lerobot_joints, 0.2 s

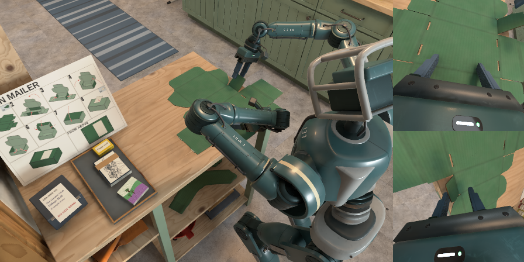R joints 114 35 -115 77 -45 68 32, 548 -130 913, 1 47 -88, 2 88 47, 44. L joints 110 12 -108 133 -127 93 -56, 387 13 868, 76 -2 -65, -3 -100 0, 90. Torso joints 244. Base. Camera -89 662 1761, 48 -41 -77, -67 -75 -2
{"right_j1.pos": 113.8, "right_j2.pos": 34.9, "right_j3.pos": -114.8, "right_j4.pos": 77.0, "right_j5.pos": -45.3, "right_j6.pos": 67.9, "right_j7.pos": 32.2, "right_grip.pos": 40, "left_j1.pos": 109.9, "left_j2.pos": 11.7, "left_j3.pos": -107.5, "left_j4.pos": 133.4, "left_j5.pos": -127.1, "left_j6.pos": 92.7, "left_j7.pos": -56.2, "left_grip.pos": 82, "t1.pos": 243.8, "forward.pos": 0.0, "left.pos": 0.0, "turn_left.pos": 0.0}

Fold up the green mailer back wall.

{"right_j1.pos": 111.4, "right_j2.pos": 33.8, "right_j3.pos": -113.7, "right_j4.pos": 73.4, "right_j5.pos": -44.4, "right_j6.pos": 68.3, "right_j7.pos": 29.6, "right_grip.pos": 24, "left_j1.pos": 109.0, "left_j2.pos": 12.6, "left_j3.pos": -108.1, "left_j4.pos": 133.0, "left_j5.pos": -127.0, "left_j6.pos": 91.0, "left_j7.pos": -56.6, "left_grip.pos": 82, "t1.pos": 242.9, "forward.pos": -0.1, "left.pos": -0.1, "turn_left.pos": 0.0}
